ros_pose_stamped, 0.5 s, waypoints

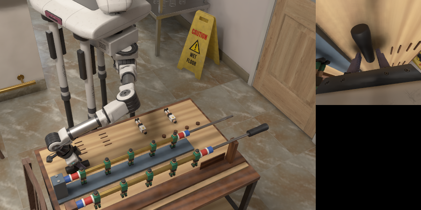R 430 -488 42, 15 40 -91, -94 34 0, 44. Base. Camera 1338 -1047 1371, -47 57 -68, 75 66 4
pose: {position: {x: 0.4302, y: -0.4880, z: 0.0415}, orientation: {x: -0.559, y: 0.800, z: 0.123, w: 0.179}}
gripper: {position: 0.0436}
base: {forward: 0.0000, left: 0.0000, turn_left: 0.000}

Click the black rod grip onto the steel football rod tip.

pose: {position: {x: 0.4303, y: -0.4875, z: 0.0849}, orientation: {x: -0.559, y: 0.800, z: 0.123, w: 0.179}}
base: {forward: 0.0000, left: -0.0001, turn_left: 0.000}
